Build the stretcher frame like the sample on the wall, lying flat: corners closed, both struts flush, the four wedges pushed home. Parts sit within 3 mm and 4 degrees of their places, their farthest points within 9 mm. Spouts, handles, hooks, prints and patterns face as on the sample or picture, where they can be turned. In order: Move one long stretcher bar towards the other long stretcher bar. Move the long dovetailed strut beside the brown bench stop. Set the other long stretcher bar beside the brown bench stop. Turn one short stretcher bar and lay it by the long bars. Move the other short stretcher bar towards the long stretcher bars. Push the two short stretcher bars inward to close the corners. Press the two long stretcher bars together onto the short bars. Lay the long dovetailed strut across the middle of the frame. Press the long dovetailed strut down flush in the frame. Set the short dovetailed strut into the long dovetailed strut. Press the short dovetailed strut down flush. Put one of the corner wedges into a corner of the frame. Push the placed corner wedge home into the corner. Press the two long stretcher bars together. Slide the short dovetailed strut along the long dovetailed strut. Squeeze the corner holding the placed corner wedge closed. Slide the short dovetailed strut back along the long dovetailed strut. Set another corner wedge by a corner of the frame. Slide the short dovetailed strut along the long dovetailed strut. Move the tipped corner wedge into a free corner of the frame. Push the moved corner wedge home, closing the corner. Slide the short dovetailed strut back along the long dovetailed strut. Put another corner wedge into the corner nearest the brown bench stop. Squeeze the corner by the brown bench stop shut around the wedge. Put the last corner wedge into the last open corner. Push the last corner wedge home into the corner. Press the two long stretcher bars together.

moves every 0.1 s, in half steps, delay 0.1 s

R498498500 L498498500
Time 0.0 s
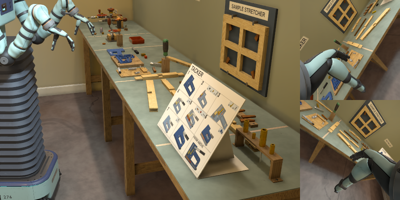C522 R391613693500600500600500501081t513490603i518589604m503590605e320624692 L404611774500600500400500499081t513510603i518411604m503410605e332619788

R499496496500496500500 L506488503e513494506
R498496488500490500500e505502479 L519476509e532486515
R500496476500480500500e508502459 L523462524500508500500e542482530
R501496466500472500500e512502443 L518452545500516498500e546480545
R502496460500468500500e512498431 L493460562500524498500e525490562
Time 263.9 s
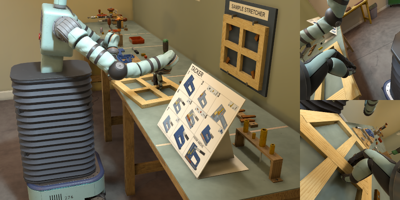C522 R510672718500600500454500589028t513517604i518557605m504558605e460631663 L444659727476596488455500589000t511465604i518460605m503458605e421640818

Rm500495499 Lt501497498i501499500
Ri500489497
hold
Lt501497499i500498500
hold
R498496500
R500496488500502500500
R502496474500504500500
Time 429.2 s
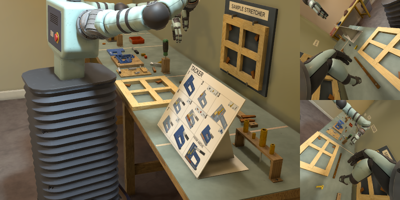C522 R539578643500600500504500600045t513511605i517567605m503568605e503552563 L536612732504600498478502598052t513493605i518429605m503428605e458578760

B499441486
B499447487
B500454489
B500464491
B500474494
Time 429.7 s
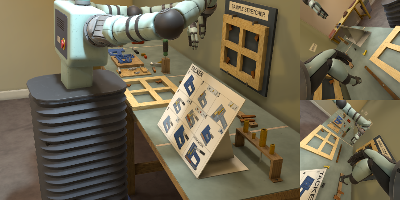C522 R551578610500600501509500600045t513511605i517567605m503568605e512552531 L553612699504600499483502598052t513493605i518429605m503428605e476578730

B500486497
B500494499
B501491497
B503480495
B504468493
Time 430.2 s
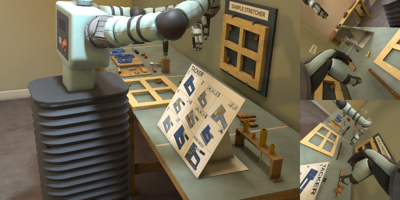C522 R553577604500600499510501599045t513511605i517567605m503568605e515552521 L556612693504600497484503599052t513493605i518429605m503428605e481578721

B505458490
B506449488
B507442486
B508439485
B508438485
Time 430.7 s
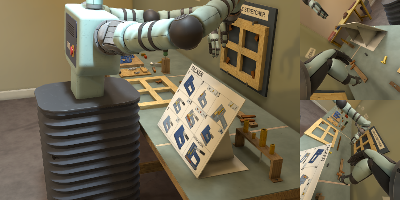C522 R566578576500600500514500599045t513511605i517567605m503568605e522552496 L572612665504600498488502599052t513493605i518429605m503428605e498578697

B507437485
B507440485
B507444486
B506450488
B505459491
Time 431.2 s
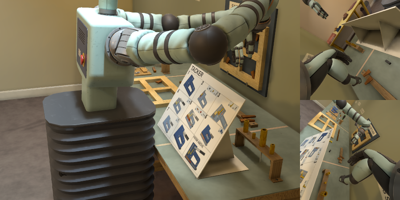C522 R581578536500600500520500598045t513511605i517567605m503568605e532552462 L592612624504600498494502600052t513493605i518429605m503428605e519578664

B504469493
B503480495
hold
hold
hold
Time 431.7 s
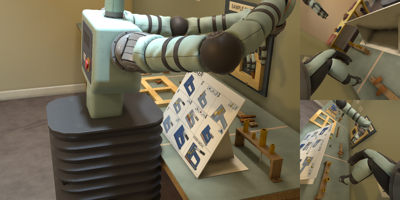C522 R585578523500600500522500597045t513511605i517567605m503568605e536552447 L598612611504600498496502600052t513493605i518429605m503428605e527578649

hold
hold
hold
hold
hold
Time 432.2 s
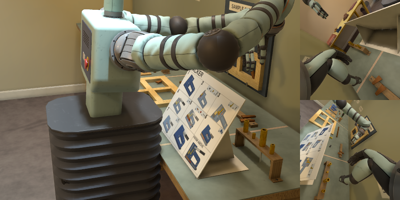C522 R585578523500600500522500598045t513511605i517567605m503568605e536552447 L598612612504600498496502600052t513493605i518429605m503428605e527578649

hold
hold
L496498501
R498508500e508518503 L498508500e505516493
R500526500e512540502 L498526500e507544493
